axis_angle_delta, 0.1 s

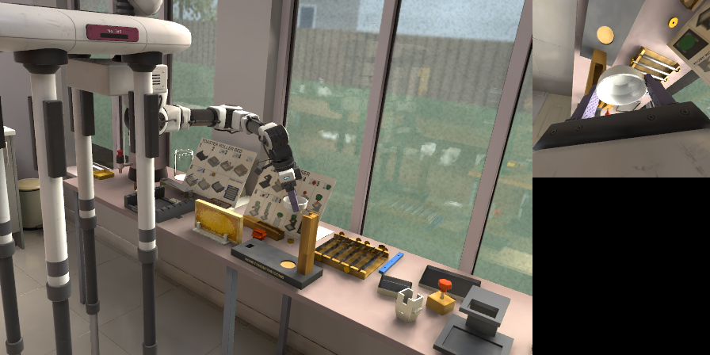R 489 -424 232, 21 -28 -93, 80 60 0, 77. Base. Camera -623 -1099 733, 77 55 -31, 60 -79 8

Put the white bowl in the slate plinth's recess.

position: -1.2 0.1 -5.7; rotation: 0.00 0.01 -1.00 5.9; gripper: 7.2
base: 0.0 0.0 0.0
